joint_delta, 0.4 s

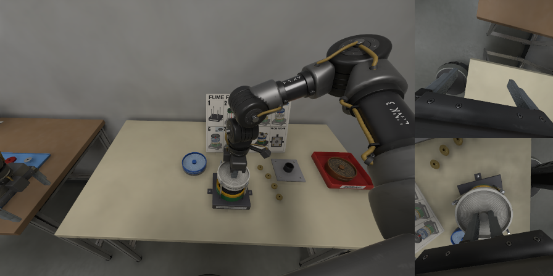R joints 105 28 -116 120 -67 2 -75, 449 -198 1006, 0 0 -100, -96 28 0, 20. L joints 108 57 -122 96 -72 8 21, 501 470 1012, 0 0 -100, 96 -28 0, 110. Torso joints 821. Base. Camera 130 -19 1520, 70 -17 -69, -24 -97 0

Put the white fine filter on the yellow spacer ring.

R452494486478516453483491 L500501500501500500500500 B500500500
